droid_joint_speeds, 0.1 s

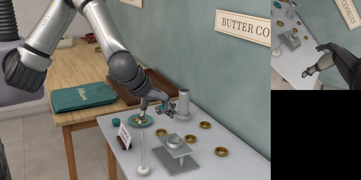R joints 145 -2 -63 121 -93 58 66, 368 -403 1090, 0 0 -100, 100 0 0, 81, tips 13 -11 103, 20 89 104, 5 90 105, -9 34 55. Torso joints 837. Base. Camera 16 -1006 1488, 40 82 -40, 89 -45 -3

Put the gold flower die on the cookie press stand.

[-0.03, 0.04, 0.02, -0.06, 0.00, -0.01, 0.03, 0.00, 0.000, 0.000, 0.000, 0.000, 0.000, 0.000, 0.000, 0.000, 0.000, 0.000, 0.000, 0.000, 0.000, 0.185, -0.034, -0.15]
